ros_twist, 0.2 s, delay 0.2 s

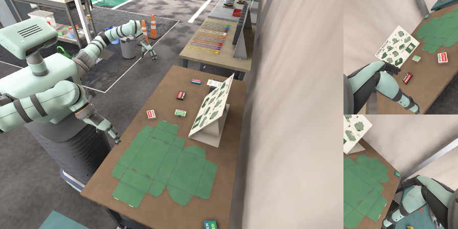R 540 -107 1143, 0 0 -100, 100 0 0, 81, tips 13 -10 103, 18 89 104, 3 90 105. L 299 537 1098, 0 0 -100, -100 0 0, 81, tips 13 10 103, 18 -89 104, 3 -89 105. Base. Camera 928 -361 1695, -30 62 -72, 88 47 4

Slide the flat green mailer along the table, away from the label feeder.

right_twist: {linear: {x: 0.003, y: 0.001, z: -0.002}, angular: {x: 0.00, y: 0.00, z: 0.00}}
right_gripper: {position: 0.081}
right_thumb: {thumb_x: 0.000, thumb_y: 0.000, thumb_z: 0.000}
right_index: {index_x: 0.000, index_y: 0.000, index_z: 0.000}
right_middle: {middle_x: 0.000, middle_y: 0.000, middle_z: 0.000}
left_twist: {linear: {x: 0.003, y: 0.000, z: -0.001}, angular: {x: 0.00, y: 0.00, z: 0.00}}
left_gripper: {position: 0.081}
left_thumb: {thumb_x: 0.000, thumb_y: 0.000, thumb_z: 0.000}
left_index: {index_x: 0.000, index_y: 0.000, index_z: 0.000}
left_middle: {middle_x: 0.000, middle_y: 0.000, middle_z: 0.000}
cmd_vel: {linear: {x: -0.020, y: -0.080}, angular: {z: -0.01}}
